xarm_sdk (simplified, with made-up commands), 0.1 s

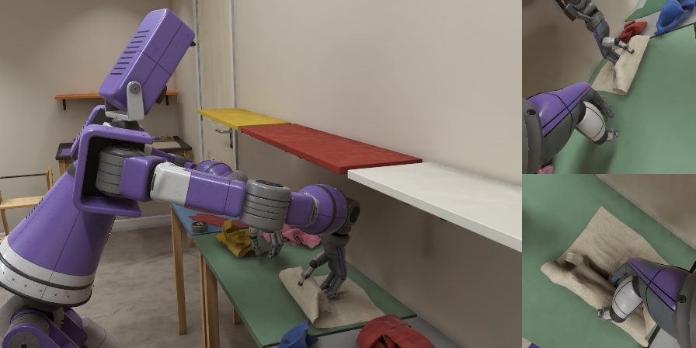R 511 -181 37, -74 5 -67, 68 4 -74, 35, tips 16 19 124, 21 69 125, 5 69 125, -13 66 122. L 469 49 53, 0 0 -100, -71 71 0, 22, tips 15 -29 124, 21 -65 125, 4 -65 125, -12 -66 122. Base. Camera 17 -1287 605, 31 93 -22, 95 -32 -2
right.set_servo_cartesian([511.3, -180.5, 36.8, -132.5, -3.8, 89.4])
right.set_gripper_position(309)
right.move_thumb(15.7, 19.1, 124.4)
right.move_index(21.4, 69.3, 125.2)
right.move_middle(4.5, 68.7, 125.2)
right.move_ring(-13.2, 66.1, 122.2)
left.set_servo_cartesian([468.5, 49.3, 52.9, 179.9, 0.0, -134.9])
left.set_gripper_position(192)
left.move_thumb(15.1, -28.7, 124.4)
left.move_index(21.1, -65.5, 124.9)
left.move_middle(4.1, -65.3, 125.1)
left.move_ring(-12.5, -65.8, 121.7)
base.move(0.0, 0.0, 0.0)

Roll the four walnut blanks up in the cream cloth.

right.set_servo_cartesian([513.1, -181.1, 39.0, -128.9, -3.7, 89.1])
right.set_gripper_position(178)
right.move_thumb(15.7, 34.7, 121.5)
right.move_index(21.2, 61.2, 123.3)
right.move_middle(4.6, 65.0, 124.2)
right.move_ring(-12.7, 63.9, 121.9)
left.set_servo_cartesian([468.3, 49.0, 52.7, 179.9, 0.0, -134.9])
left.set_gripper_position(194)
left.move_thumb(15.0, -28.5, 124.4)
left.move_index(21.2, -65.5, 124.9)
left.move_middle(4.4, -65.1, 124.7)
left.move_ring(-12.5, -65.9, 121.8)
base.move(-0.1, 0.0, 0.0)
